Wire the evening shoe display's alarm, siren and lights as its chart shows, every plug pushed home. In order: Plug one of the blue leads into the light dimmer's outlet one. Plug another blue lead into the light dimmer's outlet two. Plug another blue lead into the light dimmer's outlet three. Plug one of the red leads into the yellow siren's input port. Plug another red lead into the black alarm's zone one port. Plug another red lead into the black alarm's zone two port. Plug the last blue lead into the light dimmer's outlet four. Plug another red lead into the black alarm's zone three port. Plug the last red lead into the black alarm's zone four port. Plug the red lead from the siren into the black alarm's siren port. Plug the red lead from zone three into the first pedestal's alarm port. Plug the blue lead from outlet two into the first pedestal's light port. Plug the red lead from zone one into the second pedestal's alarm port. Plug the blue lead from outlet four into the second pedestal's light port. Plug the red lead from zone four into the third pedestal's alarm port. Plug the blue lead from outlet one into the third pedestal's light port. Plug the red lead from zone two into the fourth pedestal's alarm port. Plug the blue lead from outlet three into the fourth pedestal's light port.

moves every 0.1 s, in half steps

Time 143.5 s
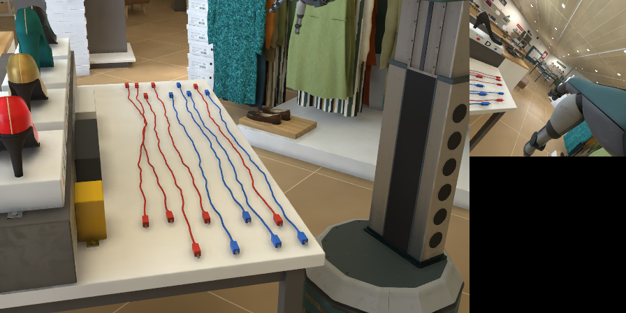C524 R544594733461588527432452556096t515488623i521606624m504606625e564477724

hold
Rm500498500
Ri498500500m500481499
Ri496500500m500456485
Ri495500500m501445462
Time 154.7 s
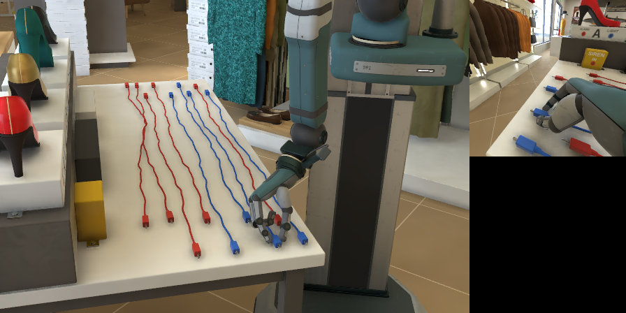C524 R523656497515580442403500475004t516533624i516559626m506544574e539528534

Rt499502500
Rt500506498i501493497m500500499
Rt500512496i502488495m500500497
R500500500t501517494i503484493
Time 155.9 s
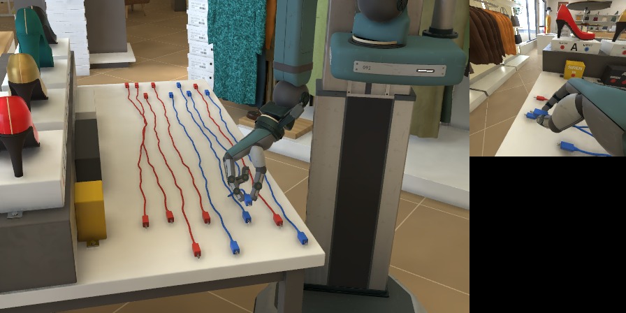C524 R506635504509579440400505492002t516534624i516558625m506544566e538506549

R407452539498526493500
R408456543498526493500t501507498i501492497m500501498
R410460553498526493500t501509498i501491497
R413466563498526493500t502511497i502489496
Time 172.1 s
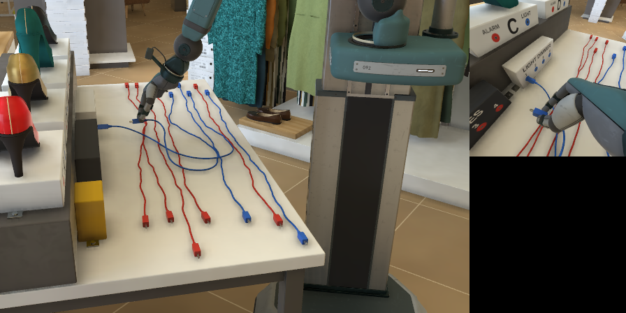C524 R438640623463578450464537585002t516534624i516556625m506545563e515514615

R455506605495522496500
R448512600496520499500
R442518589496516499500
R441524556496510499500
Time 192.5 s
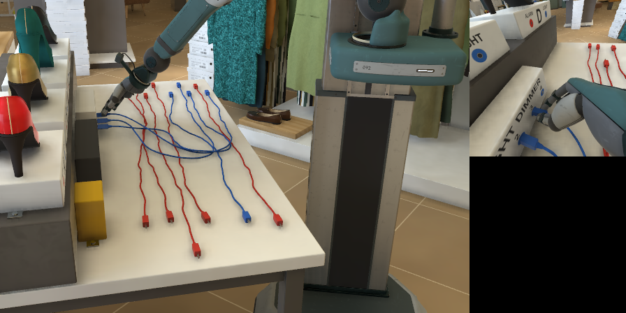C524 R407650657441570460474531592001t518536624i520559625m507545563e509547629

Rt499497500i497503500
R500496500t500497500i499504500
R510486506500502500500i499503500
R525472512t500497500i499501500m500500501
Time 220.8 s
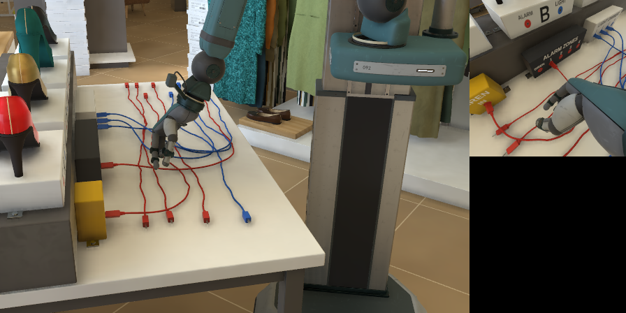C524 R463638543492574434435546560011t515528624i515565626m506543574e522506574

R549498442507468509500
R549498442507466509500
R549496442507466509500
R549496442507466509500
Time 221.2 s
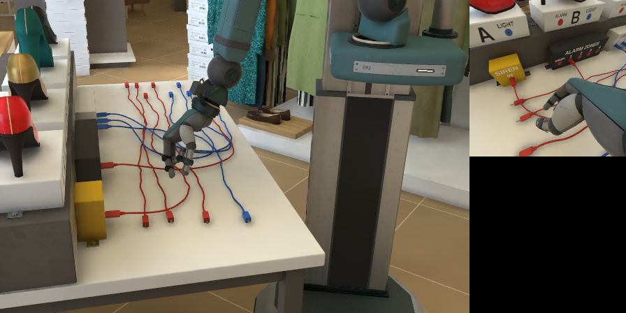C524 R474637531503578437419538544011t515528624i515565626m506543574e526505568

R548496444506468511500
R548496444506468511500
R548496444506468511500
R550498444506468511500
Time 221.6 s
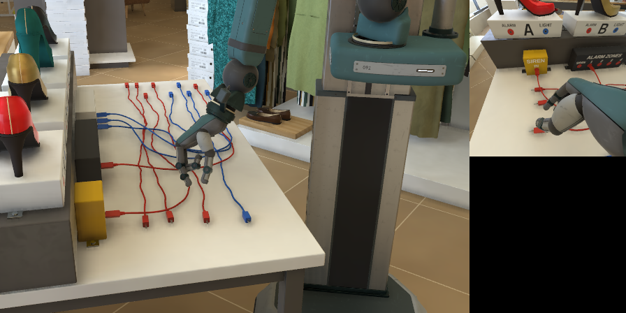C524 R484637520511582443407529524011t515528624i515565626m506543574e531504561

R550498444506468511500
R550496444506468511500
R551496442506466513500
R551496441506466513500
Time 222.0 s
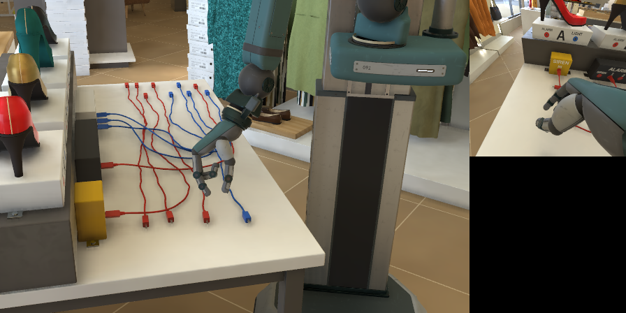C524 R494636508516586451402519501011t515528624i515565626m506543574e536503555

R551496441504468512500
R553496441504468512500
R556496438504468512500
R557496437504468512500
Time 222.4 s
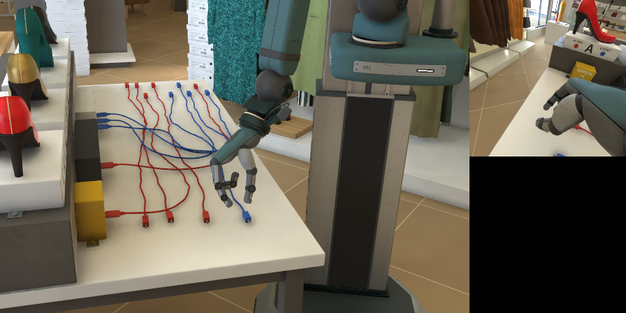C524 R506635496519589459403510477011t515528624i515565626m506543574e542504548

R560496435504468512500
R560496435504468512500
R556498440503472510500
R549498446502476507500
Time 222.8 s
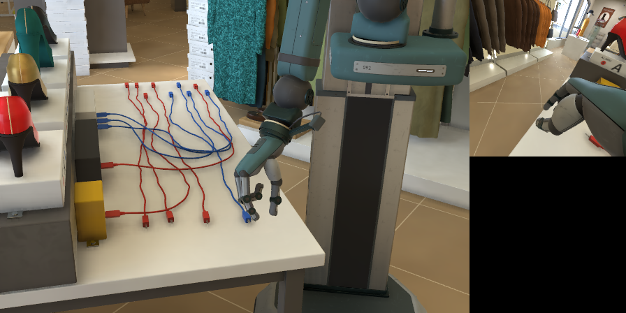C524 R517635483520592466411503455011t515528624i515565626m506543574e549504542

R538498459500482506500
R528498472500488504500
R517498485
hold
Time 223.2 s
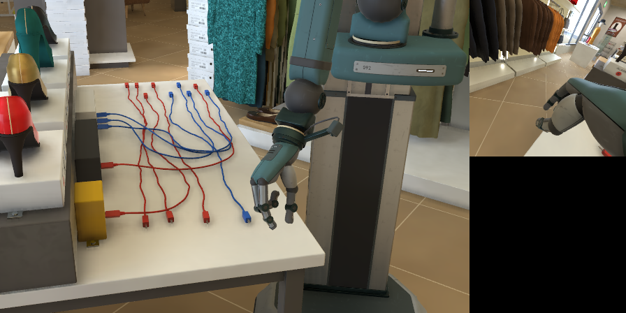C524 R523635477520593469415500447011t515528624i515565626m506543574e552505539

hold
hold
B500500503
B500500511
B500500523
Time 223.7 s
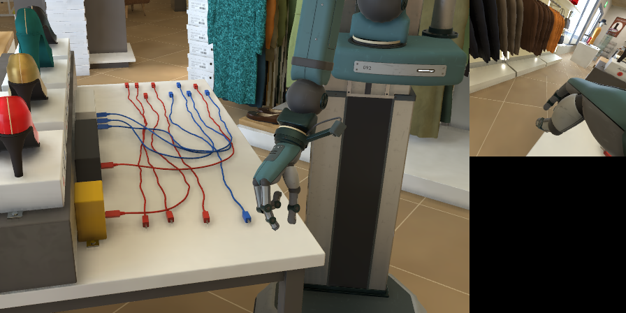C524 R525635476521593469416500446011t515528624i515565626m506543574e553505539

B500500536
R503500499 B500500547
B500500556
B500500564
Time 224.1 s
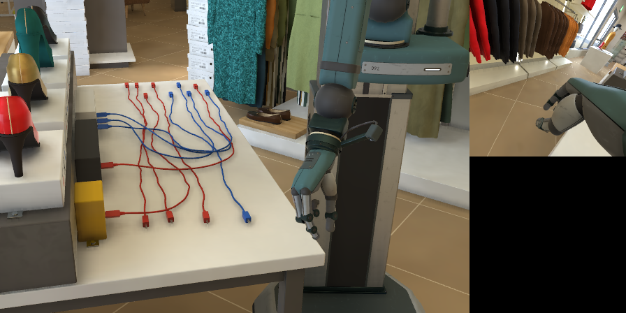C524 R545635469525593472424501435011t515528624i515565626m506543574e564505534

B500500570
R502498501500498500500 B500500574
B500500577
R500500500500500500500 B500500577
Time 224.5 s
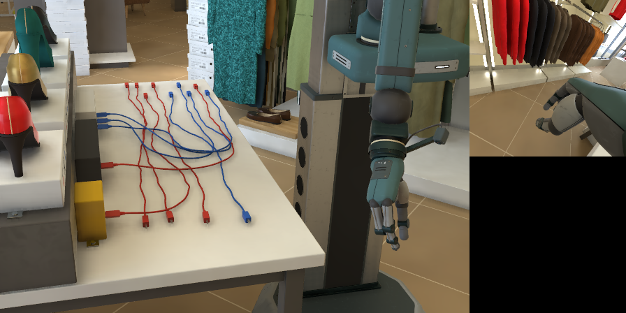C524 R578634462530593478441500419011t515528624i515565626m506543574e582505531

B500500575
B500500572
B500500566
B500500558
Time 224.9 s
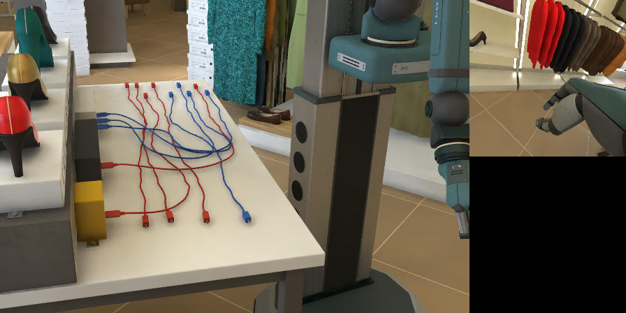C524 R611635463534593485459500409011t515528624i515565626m506543574e600505531

B500500549
B500500539
R500500500 B500500527
R498500499 B500500515
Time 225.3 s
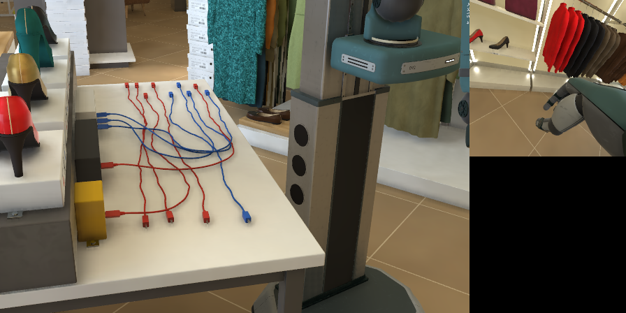C524 R629635467536593489471500404011t515528624i515565626m506543574e610505532

B497500505
B488500500
B473500498
R497496503 B459500499
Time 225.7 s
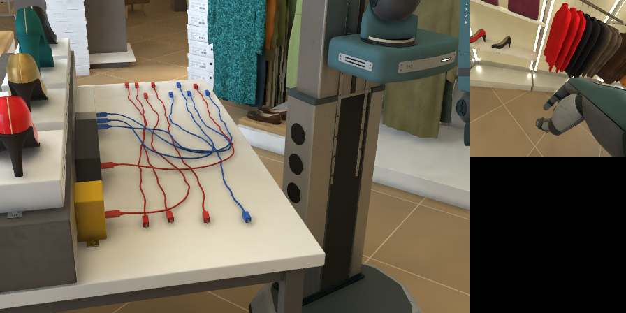C524 R628635471536593490472501404011t515528624i515565626m506543574e608505537

B449500499
B444500500
B443500500
B446500500
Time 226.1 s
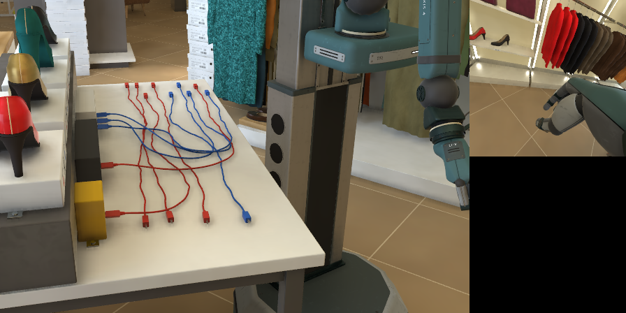C524 R614635491536593490472500404011t515528624i515565626m506543574e594505557

B452500499
B463500500
R501502498500500500500 B478500500
B492500499
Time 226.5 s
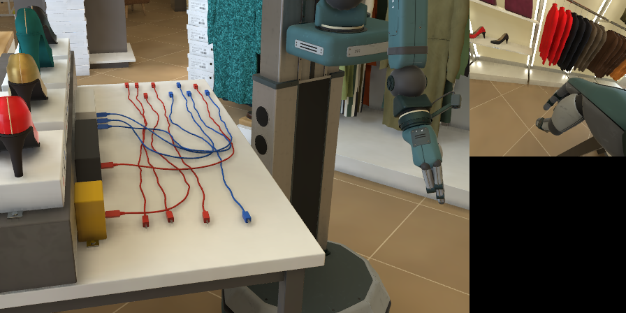C524 R604634505536593489472500404011t515528624i515565626m506543574e585505570

B499500494
B501500485
B500500474
B500500464
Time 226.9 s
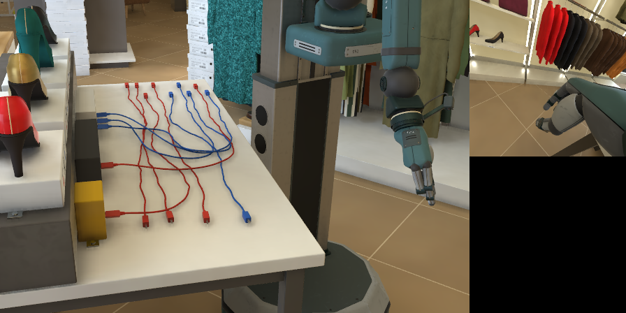C524 R598635503535593488467500405011t515528624i515565626m506543574e582505570

B500500456
R498500499 B500500448
B500500440
B500500434
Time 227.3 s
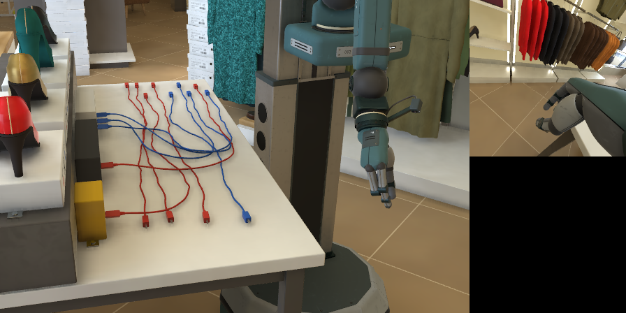C524 R575635500533593483453500412011t515528624i515565626m506543574e569505568

B500500429
B500500424
B500500421
R498500499 B500500420
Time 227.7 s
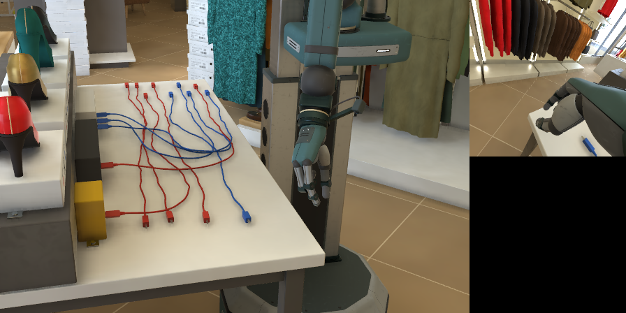C524 R540635501528593476434500424011t515528624i515565626m506543574e550505569

B500500420
B500500420
B500500422
B500500426
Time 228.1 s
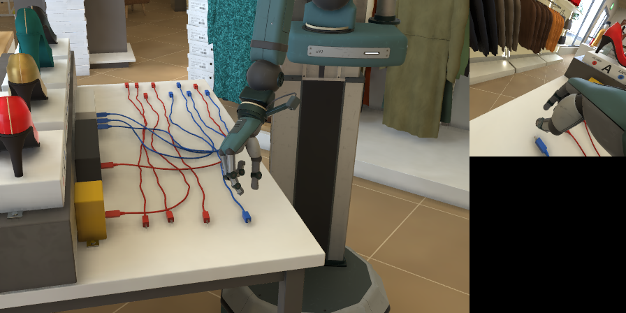C524 R505635512522593470418500442011t515528624i515565626m506543574e530505575

B500500430
B500500435
B500500442
B500500449
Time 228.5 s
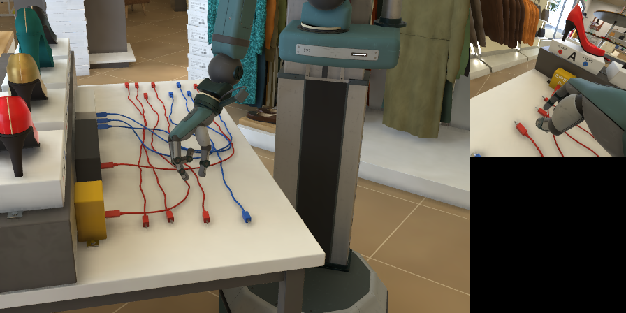C524 R478635526515593466408500460011t515528624i515565626m506543574e516505583

R502500501 B500500457
B500500467
B500500477
R500498500 B500500486
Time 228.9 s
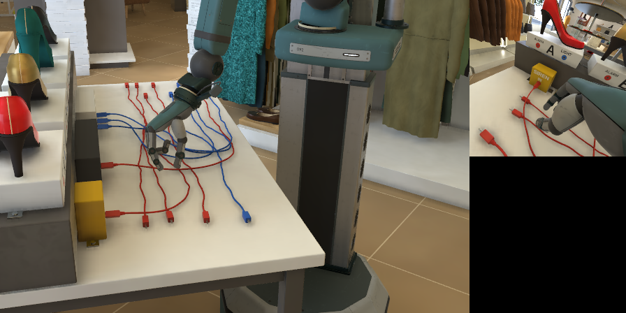C524 R466635536512593464405500470011t515528624i515565626m506543574e509505589

R501498498
hold
hold
hold
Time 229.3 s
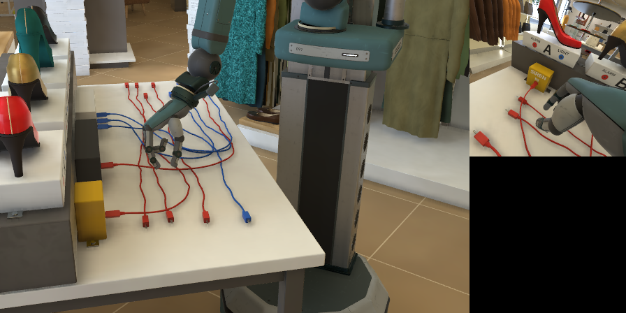C524 R465634537511593464404500471011t515528624i515565626m506543574e509505589

R502514505498502499500t500501500i500498499 B500500500
R505528510496504499500t501505499i501494498m500500499
R508538514496506499500t500502500i500498500m500500501
R507542516494506500500t500504499i500496499m500501500
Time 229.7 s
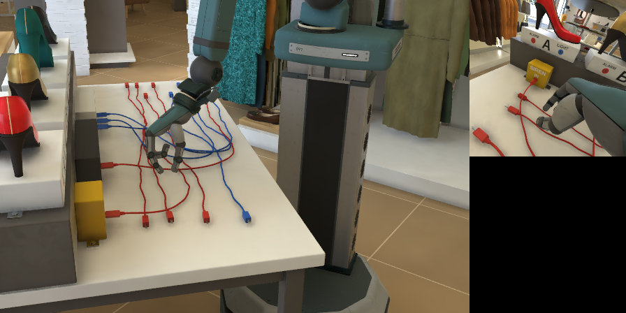C524 R466640539511592462404501473006t515531624i516561625m506543573e506509588

R506534513494506500500t501508498i501492498m500500497
R503524510t500498500i500502500m500500501
R502514505498502499500t500501500i500499500m500500501
R501508503t499495502i499506502m500500502
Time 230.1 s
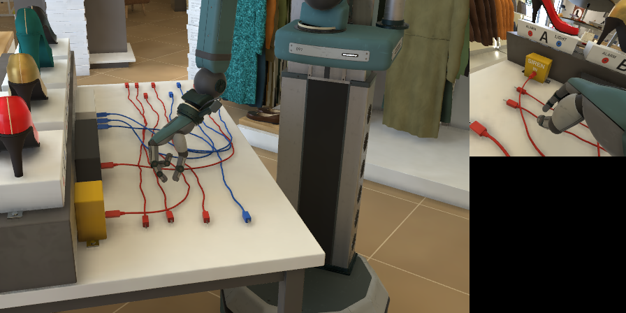C524 R466645540510591459403500476004t515533623i516560624m506543574e504513586

Ri499503501
Rt500498501
hold
hold
R495510496
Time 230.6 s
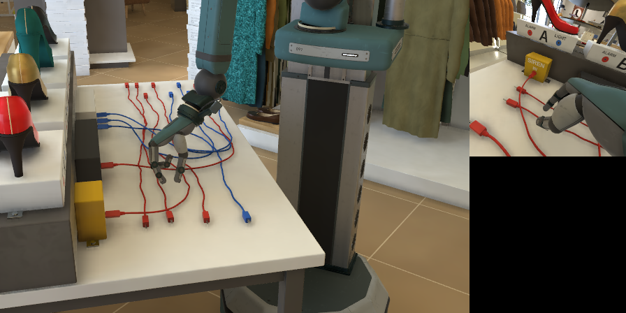C524 R466646541510591459403500476007t515531625i515562625m506543574e504514586

R490524492
R487538489
R487544489
R491534494
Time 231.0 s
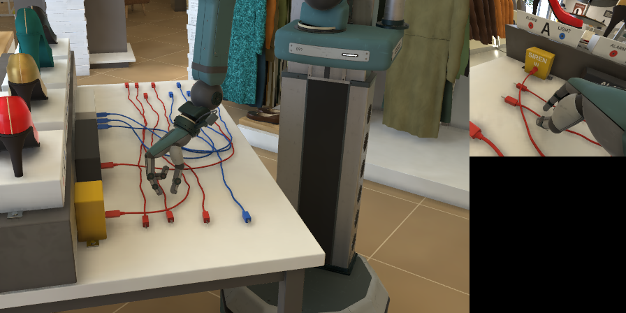C524 R464653538510591459403500476007t515531625i515562625m506543574e501521584

R498522499
R499512502
R500506500
hold
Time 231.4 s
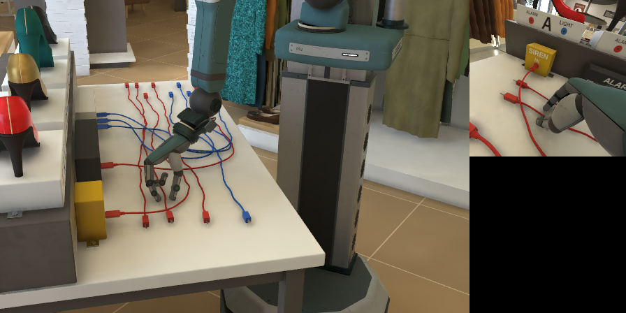C524 R464656538510591459403500476007t516531625i515562625m506543574e501524583

hold
Rt499506500i500496500
hold
Rt500506500i501495500
Rt500507499i501495500
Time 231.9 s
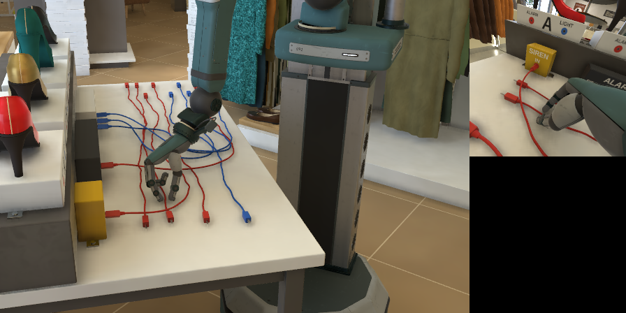C524 R464656538510591459403500476002t516534625i516559625m506543574e501524583

Rt499507499i500495500
Rt499507499i500495500
R497504503i501495500
R496502509502500501500t499504499i501496499
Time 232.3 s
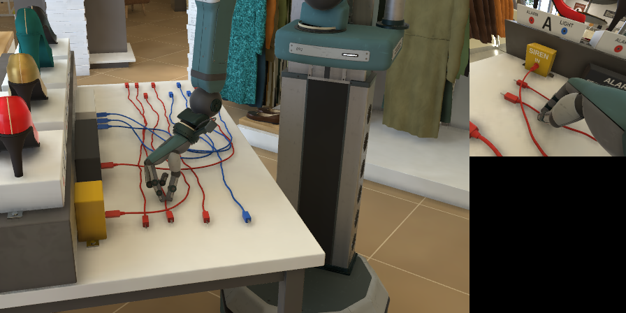C524 R464656538510591459403500476000t517540625i516553626m506543574e501524583

R495502517504500501500t499510497i502490497m500500498
R493502528506500502500t500516494i503485494m500500497
R492500536507500503500t500517493i503483493m500500497
R490500541508500501500m500500497
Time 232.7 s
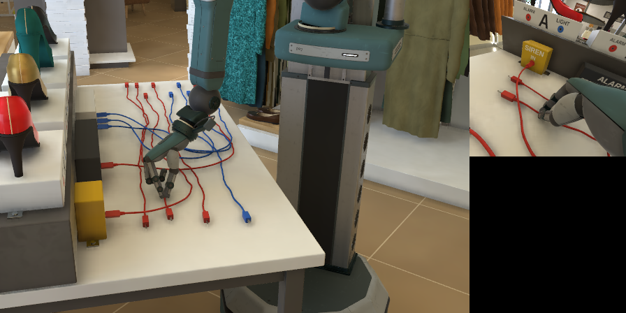C524 R463656543509592462403500476000t517543624i519552626m506544572e499523586

R490500543508500501500t500514495i501485494m500500497
R490500541508500501500t500509497i502490496m500500497
R489500539507500503500t500511496i502488495m500500497
R490500531506500502500t499509497i499490496m500500497
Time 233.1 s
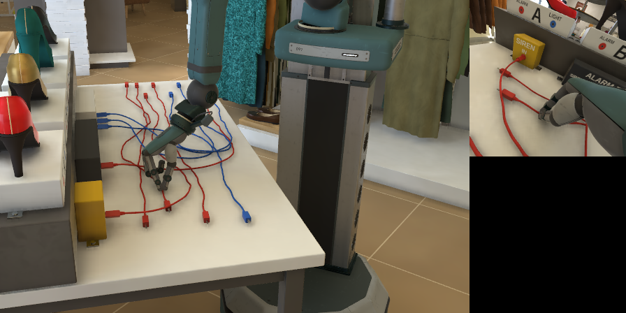C524 R460656552508594468403500476000t516542624i518552626m506544568e497521590

R493502523504500500500t500507498i500492497m500500497
R497502512m500500497
R500502506502500501500t500509497i501490497
R499502502t500510496i502489496m500501498
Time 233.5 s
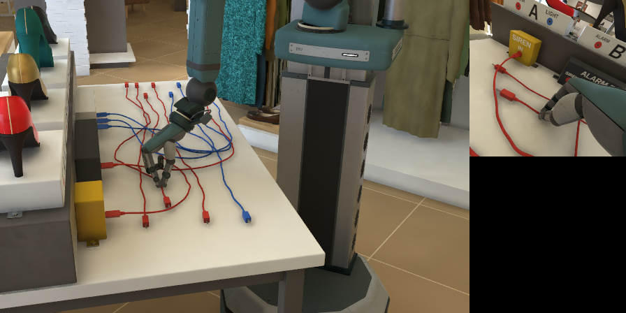C524 R460656555507595470403500476000t516542624i516553626m506544564e496520591

Rt500512496i502487495
Rt501513495i503486494m500501499
R500500500t500506497i501492497m500500502
Rt499495500i499505500m500499507
Rt499487500i497515501m500500508
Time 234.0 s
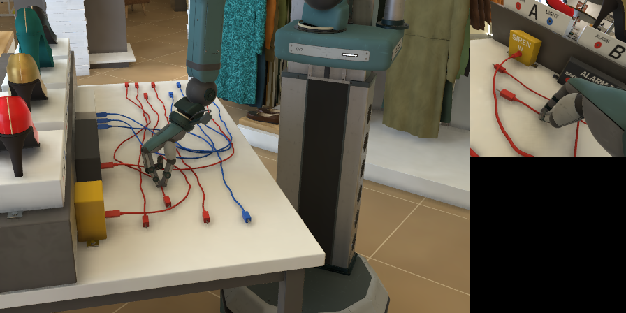C524 R459656555507595470403500476000t515540624i516554626m506544568e496520591

R500496500t500487501i499513500m500500506
R500484500t500488500m500501503
R500470494500500500500t500495500m500500502
R507466477496500499500t500499500i500501500m500500502
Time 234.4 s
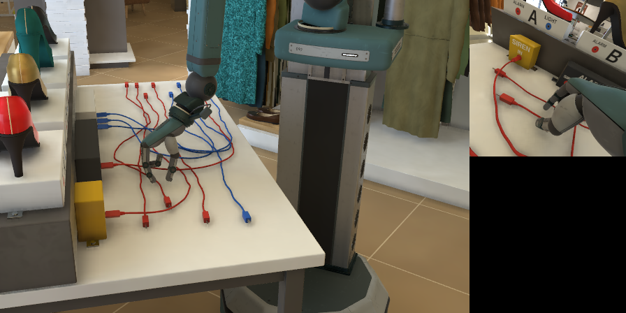C524 R460651554508595469403500476012t515528624i516565625m506545572e497517592

R512472459492500499500
R513484451490500498500m500499501
R514494454490500498500m500499501
R512500464493500497500
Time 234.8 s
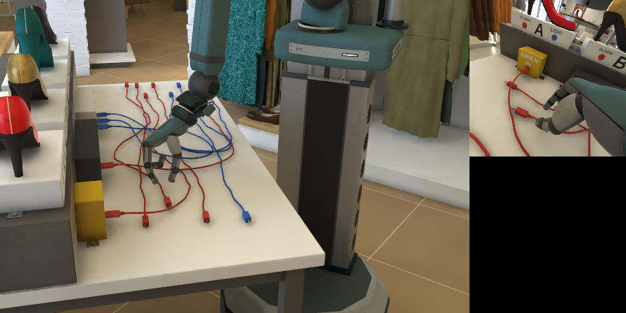C524 R462648545509592463403500476011t515528625i516565626m506544574e501515589

R508502473494500498500
R505500483
hold
R501500496
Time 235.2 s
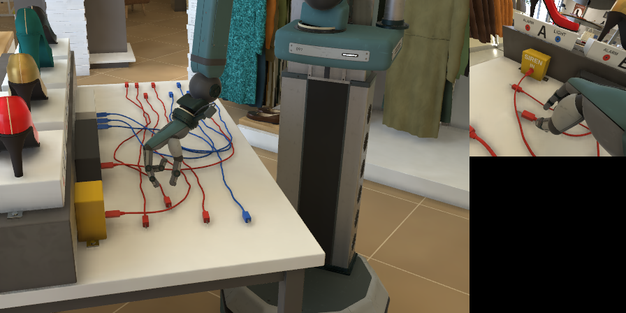C524 R463648542509592461403500476011t515528625i516565626m506543574e502516587

hold
hold
hold
R502506494496502499500
R505516487492504499500
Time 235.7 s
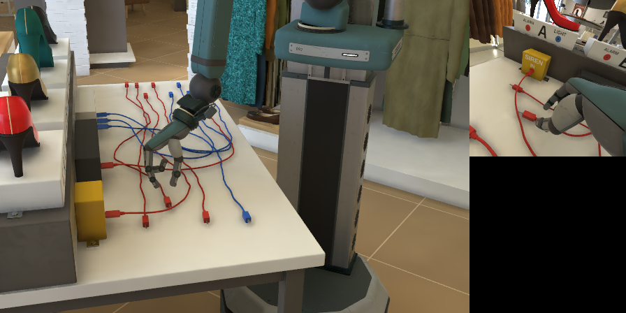C524 R463649541510591460403500477011t515528625i516565626m506543574e502517586

R507526481488506497500
R508530480488508497500
R504526484492504499500
R503518493
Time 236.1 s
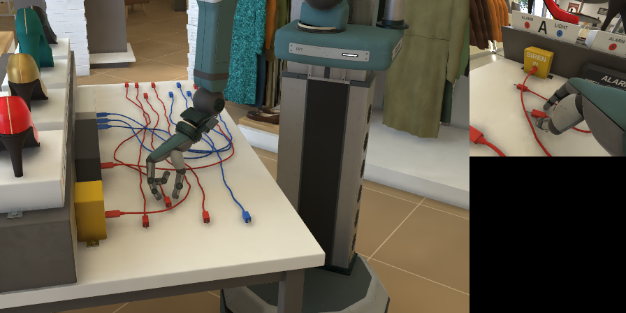C524 R465655537509588453402500481011t515528625i516565626m506543574e501524583

R501510496
R501506498
R501504498
hold
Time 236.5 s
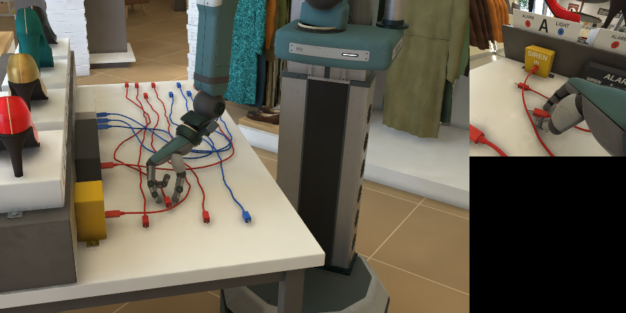C524 R465656536509588453402500481011t515529624i516565626m506543574e501525582

hold
hold
Rt500505500i500495500
hold
Rt500505500i500494500
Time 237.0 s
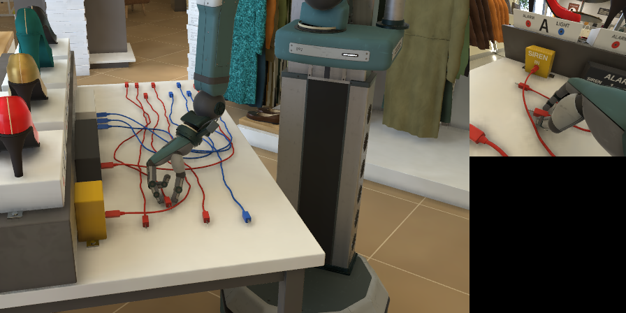C524 R465656536509588453402500480006t516532625i516561626m506543574e501525582

Rt499505500i500494500
Rt499505500i501494500
Ri500498500
Rt499508497i501493497m500500499
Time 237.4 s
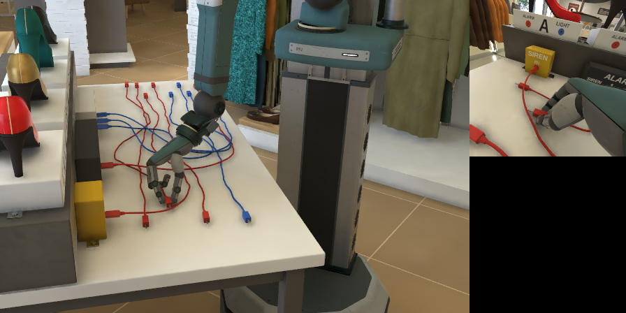C524 R465656536509588453402500480003t516533625i516558626m506543574e501525582

Rt500514495i502487495m500500497
Rt501518493i503482493
Rm500500497
R499492502t500518494m500500497
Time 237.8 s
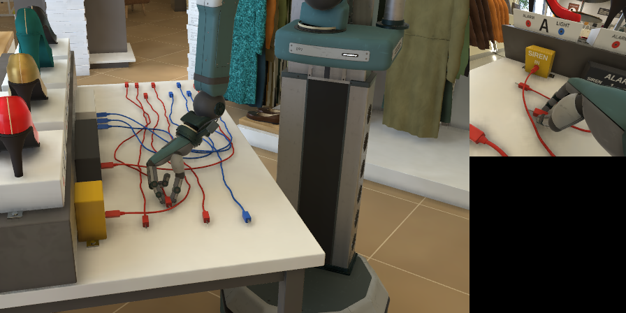C524 R465656536509588453402500480001t516534624i516557626m507544571e501525582

R499472502m500500497
R497458507500506496500t500512496i502488495m500500497
R492454520495514490500t500508498i501492498m500500497
R488462532494522487500m500500497
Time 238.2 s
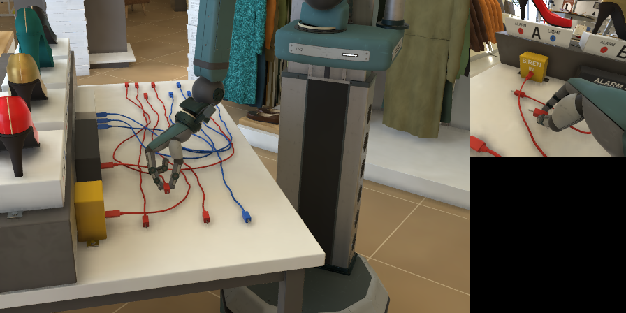C524 R464647539510586450401504488002t516534625i516557626m507544567e502518585

R482474540493526484500i501492497m500500497
R481482544492528482500m500500497
R481488544492530482500
R481492542492528482500
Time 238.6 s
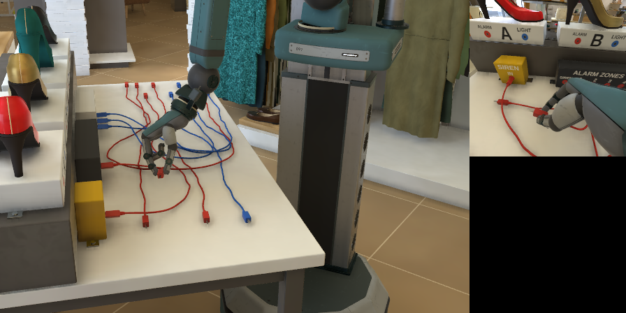C524 R460643548510582443402517508002t516534625i516557625m507544564e501512591

R482496545491528484500t501509497m500501499
R483496543491530484500
R482496540491530484500
R484498541493530484500
